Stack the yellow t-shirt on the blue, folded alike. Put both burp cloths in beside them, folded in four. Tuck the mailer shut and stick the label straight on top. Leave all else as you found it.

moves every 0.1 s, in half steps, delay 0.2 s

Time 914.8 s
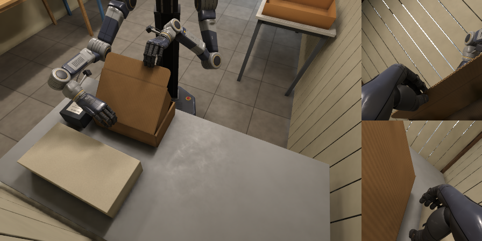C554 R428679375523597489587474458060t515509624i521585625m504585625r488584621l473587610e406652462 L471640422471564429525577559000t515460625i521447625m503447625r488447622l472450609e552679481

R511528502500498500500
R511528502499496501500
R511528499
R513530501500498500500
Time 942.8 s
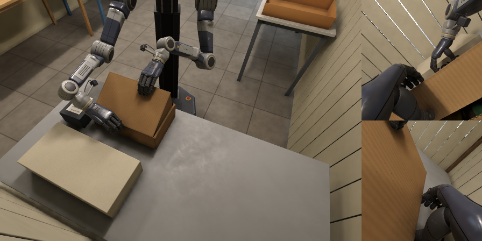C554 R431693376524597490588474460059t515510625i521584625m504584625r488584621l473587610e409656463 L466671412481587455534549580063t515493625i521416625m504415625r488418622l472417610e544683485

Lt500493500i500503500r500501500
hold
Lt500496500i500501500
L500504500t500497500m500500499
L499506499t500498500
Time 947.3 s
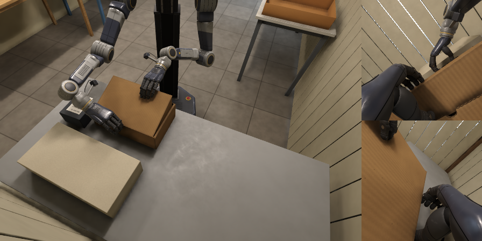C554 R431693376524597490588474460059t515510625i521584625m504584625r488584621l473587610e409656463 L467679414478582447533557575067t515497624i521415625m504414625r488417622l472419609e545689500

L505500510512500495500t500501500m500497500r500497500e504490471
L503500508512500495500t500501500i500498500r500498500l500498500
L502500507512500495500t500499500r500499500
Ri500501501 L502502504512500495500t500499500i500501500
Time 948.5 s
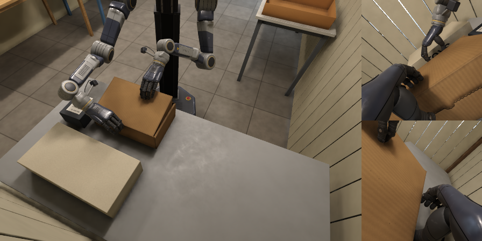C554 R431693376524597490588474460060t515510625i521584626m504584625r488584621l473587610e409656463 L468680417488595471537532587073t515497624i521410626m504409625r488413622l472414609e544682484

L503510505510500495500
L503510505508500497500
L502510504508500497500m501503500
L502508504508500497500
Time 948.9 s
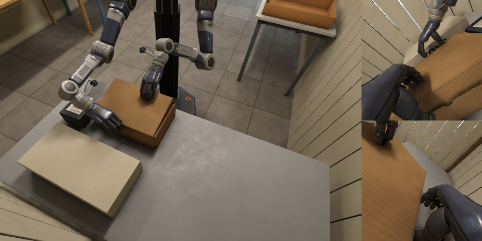C554 R431693376524597490588474460059t515510625i521584626m504584625r488584621l473587610e409656463 L468682418490597477538525589071t515497624i521412626m503410625r488413622l472414609e543681482

Lm501503500
hold
hold
Li500500499
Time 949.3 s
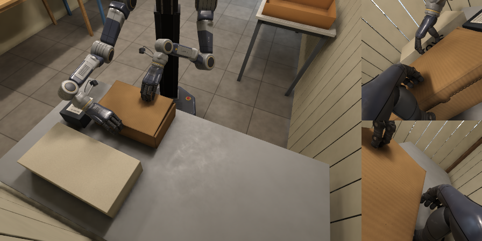C554 R431693376524597490588474460059t515510625i521584626m504584625r488584621l473587610e409656463 L468683418492598480539521590071t515497624i521411625m504410625r488413622l472414609e543680481

Li500499500m500504500
Li500499500
hold
Li500499500
L501502501
L503506503
L503508503
L503508503
L503508503
L503508503m501502500
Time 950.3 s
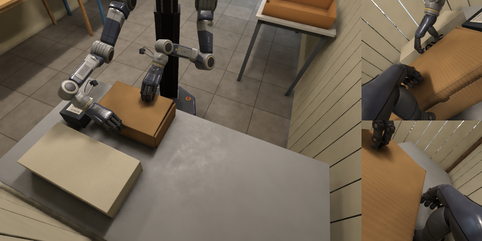C554 R431693376524597490588474460059t515510625i521584626m504584625r488584621l473587610e409656463 L468684418492598481539521590071t515497624i521411625m504411625r488413622l472414609e543681482

L501508501
L500508503
L502508504m500501501
L502506504
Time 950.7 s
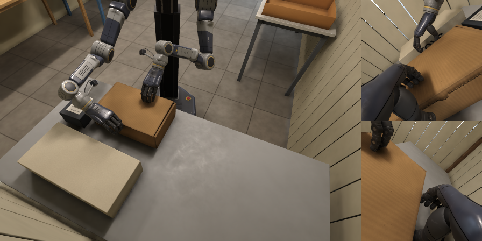C554 R431693376524597490588474460059t515510625i521584626m504584625r488584621l473587610e409656463 L468686418492598480539521590071t515497624i521411625m505412625r488413622l472414609e543682483

L501504501
L501504501
L501504501m500501500
L501504501
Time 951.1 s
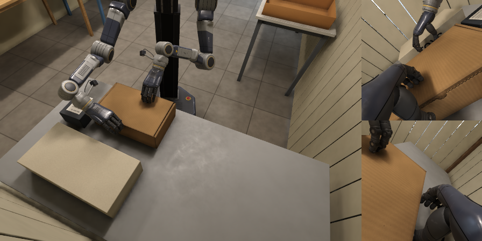C554 R431693376524597490588474460059t515510625i521584626m504584625r488584621l473587610e409656463 L468687418492598480539521590071t515497624i521411625m505411626r488413622l472414609e543682484

L501506501m499500500
hold
L501504501
L501504501
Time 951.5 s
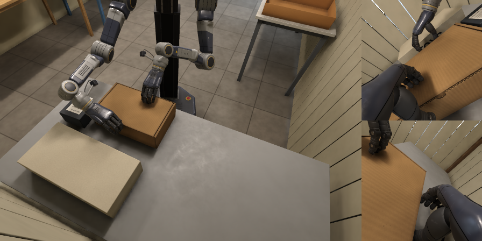C554 R431693376524597490588474460059t515510625i521584626m504584625r488584621l473587610e409656463 L468688418492598481539521590071t515497624i521411625m504411625r488413622l472414609e543682484

L501504501m500499500
L501506501
hold
Lm500499500
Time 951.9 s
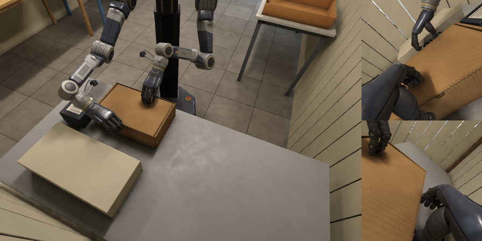C554 R431693376524597490588474460059t515510625i521584626m504584625r488584621l473587610e409656463 L468689418492598481539521590071t515497624i521411625m504411625r488413622l472414609e543683485

hold
hold
R496476502 L501498501
R493454502 L501496501
R492446500 L501494501m500499500
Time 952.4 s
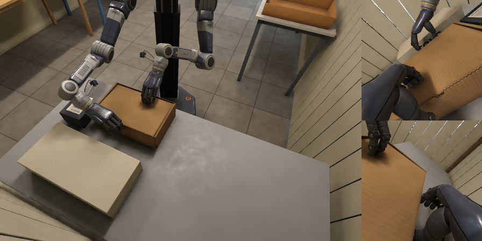C554 R431691376524597490588474461059t515510625i521584626m504584625r488584621l473587610e409655462 L468689418492598481539521590071t515497624i521411625m504411625r488413622l472414609e543683485

R489448503500502500500 L503492503i500499500r500496500l501498500
R478454513501510501500 L502494504495500503500l501497500
R467462524504518504500 L500496506490500505500l501497500
R462468530503522505500 L500498508488500505500l500497499
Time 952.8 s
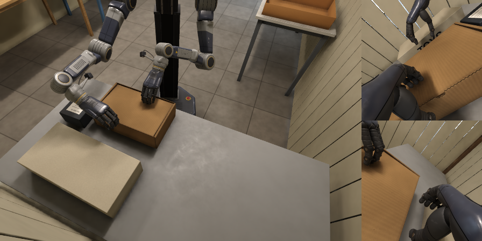C554 R427680376523597489587475457059t515510625i521584626m504584625r488584621l473587610e406654463 L468688418491597479538523590072t515497624i521410625m504410625r488410622l472411609e543683485

R461468529503524505500 L502498507488500505500l500497499
R461468529504524504500 L502498507489500506500
R462466528504522504500 L500498506489500506500
R462466528505522507500 L502498504488500505500
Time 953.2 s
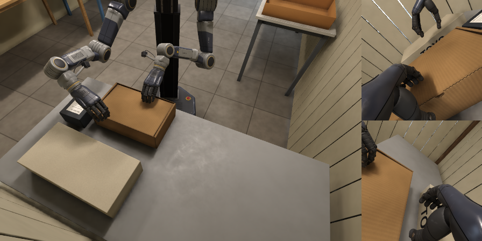C554 R417672383517598488577480440059t515510625i521584626m504584625r488584621l473587610e402659469 L468688419487594470537533587072t515497624i521410625m504410625r488409622l473408608e545686491

R462468528505522507500 L502498507488500505500
R462468528503522505500 L502498507488500505500
R463468526504520504500 L502498507489500503500
R480480517503512503500 L502500504495500503500
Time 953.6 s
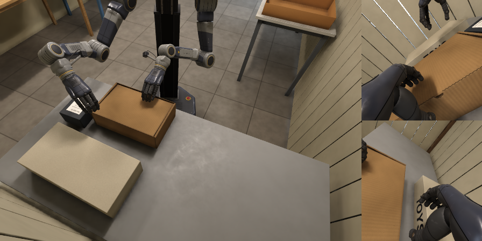C554 R407665389510599489567485427059t515510625i521584626m504584625r488584621l473587610e398661472 L468687420483591461536542583072t515497624i521410625m504410625r488409622l472407608e545689498

R496492507 L501500501
hold
R503498500
hold
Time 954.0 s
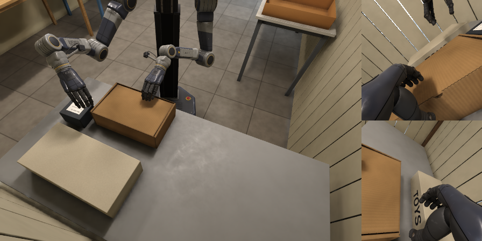C554 R406664390509599489564486425059t515510625i521584626m504584625r488584621l473587610e397661473 L468688420483590460535544583072t515497624i521410625m504410625r488409622l472407608e545689500

hold
hold
R504498501 L503498503
hold
L503500503
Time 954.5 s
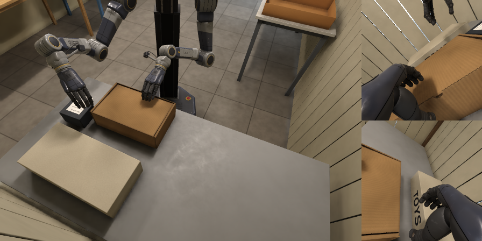C554 R406664390509599489564486425059t515510625i521584626m504584625r488584621l473587610e397661473 L468687420483590460535544583072t515497624i521410625m504410625r488409622l472407608e545689500

hold
hold
R496498513496510499500 L499498501
R491498522494518497500 L496498499
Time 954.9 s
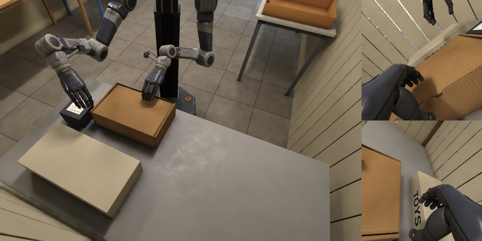C554 R406664390509599489564486425059t515510625i521584626m504584625r488584621l473587610e397661473 L468688420483590460535544583072t515497624i521410625m504410625r488409622l472407608e545689501

R489498525493518496500 L496498499
R488498522493518496500 L494498500e504494487
R488498522493518496500 L493500499
R490498523493518496500 L496500499499502499500
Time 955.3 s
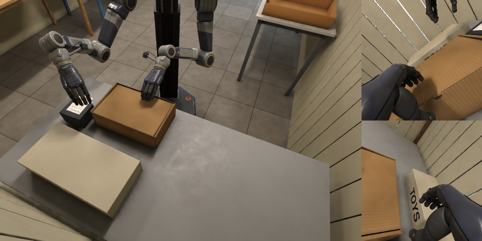C554 R403663394510598482551479417059t515510625i521584626m504584625r488584621l473587610e398667479 L466687420483590460535544583072t515497624i521410625m504410625r488409622l472407608e545689499

R490500523494518497500 L494498500
R490498523493518499500 L494498500
R490498523491520498500 L496498499
R490500523493520496500 L496498499
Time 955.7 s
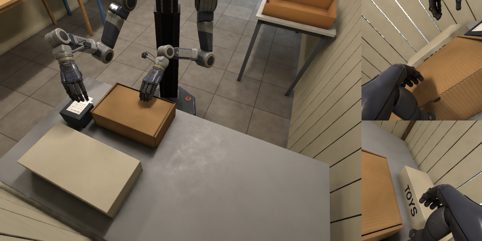C554 R400664398509597476540474412059t515510625i521584626m504584625r488584621l473587610e401673484 L465687419483590460536544582072t515497624i521410625m504410625r488409622l473407608e545688497

R490500523494518497500 L496500499
R490498523494518497500e507518525 L496500499
R488498522493518496500 L494498500499500501500
R491500522493518496500 L494498500
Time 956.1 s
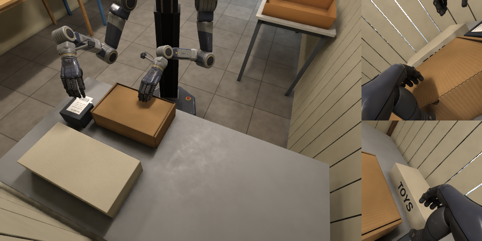C554 R398664403508595470526469409059t515510625i521584626m504584625r488584621l473587610e403678491 L464688418483590460536544582072t515497624i521410625m504410625r488409622l473407608e544687495

R493502523493518499500 L496498496
R493504523489516501500 L497498495
R493508523489516501500 L497498495
R494508524489516501500 L497498495t501498500
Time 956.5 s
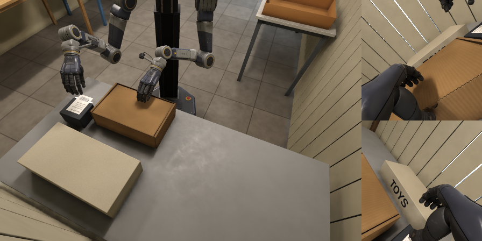C554 R395664407505592462513462408059t515510625i521584626m504584625r488584621l473587610e408683497 L462687417482590459536544582073t514498624i521410625m504410625r488409622l473407608e544687494

R494508524489516501500 L497500495
R493508523490516502500 L498500496t501497500
R493508523490516502500 L500498494
R494508524489518501500 L498498493
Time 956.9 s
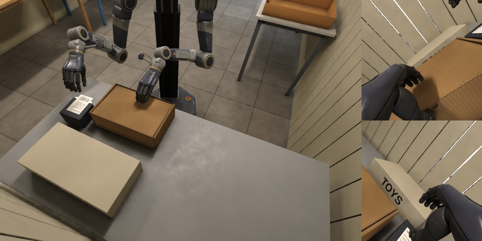C554 R393666412498589454501454411059t515510625i521584626m504584625r488584621l473587610e415688505 L461688416482590459536544582072t515497624i521410625m504410625r488409622l473407608e543686492

R494508524487518502500 L497498495
R494508522487516502500 L497498495
R494508522489516501500 L497498495
R494508522489516501500 L497498495t500497501
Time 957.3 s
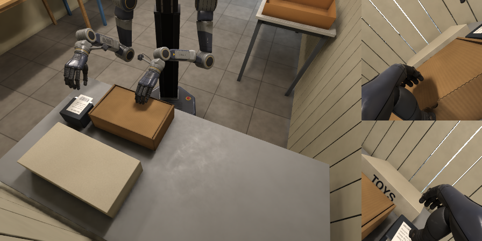C554 R391668417490584446489445417059t515510625i521584626m504584625r488584621l473587610e424692514 L460687414482590459536544582072t515497624i521410625m504410625r488409622l473407608e543685490

R494508522489516501500 L497498495
R494508524489516501500 L497500495
R494508524489516501500 L497500495
R494508522490516502500 L498500496
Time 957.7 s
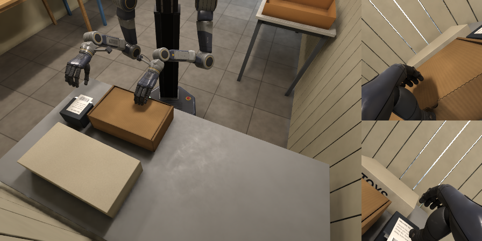C554 R389670421484579441481439423059t515510625i521584626m504584625r488584621l473587610e433693523 L459687413482590459536544582072t515497625i521410625m504410625r488409622l472407608e543685489

R496504513493510502500 L500500497
L500498500t500498500
hold
hold
